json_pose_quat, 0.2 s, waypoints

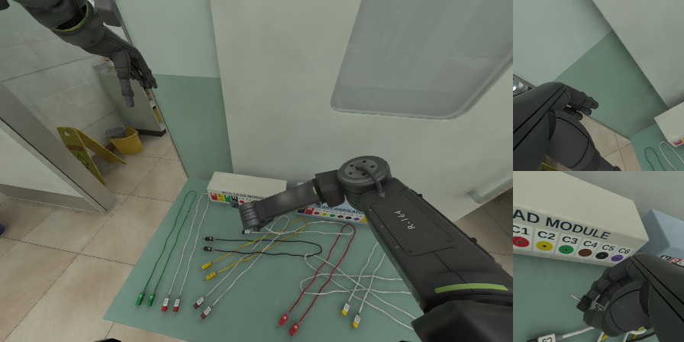R 472 -1 74, 1 22 -98, 74 -66 -14, 8, tips 12 30 104, 20 51 105, 5 51 105, -9 35 47, -18 35 43. L 512 250 552, 0 0 -100, -100 0 0, 81, tips 13 10 103, 18 -89 104, 3 -90 105, -11 -90 102, -24 -88 86. Base. Camera 135 2 694, 70 0 -71, 1 -100 0
{"right": {"position": [0.472, -0.001, 0.074], "rotation": [0.098, -0.910, -0.399, -0.050], "gripper": 0.008, "thumb": [0.012, 0.030, 0.104], "index": [0.020, 0.051, 0.105], "middle": [0.005, 0.051, 0.105], "ring": [-0.009, 0.035, 0.047], "little": [-0.018, 0.035, 0.043]}, "left": {"position": [0.512, 0.250, 0.552], "rotation": [0.001, 0.707, -0.707, 0.000], "gripper": 0.081, "thumb": [0.013, 0.010, 0.103], "index": [0.018, -0.089, 0.104], "middle": [0.003, -0.090, 0.105], "ring": [-0.011, -0.090, 0.102], "little": [-0.024, -0.088, 0.086]}, "base": [0.000, 0.000, 0.000]}

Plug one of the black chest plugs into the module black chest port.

{"right": {"position": [0.465, -0.017, 0.076], "rotation": [0.118, -0.967, -0.216, -0.060], "gripper": 0.000, "thumb": [0.014, 0.047, 0.098], "index": [0.019, 0.042, 0.102], "middle": [0.005, 0.043, 0.101], "ring": [-0.008, 0.035, 0.047]}}
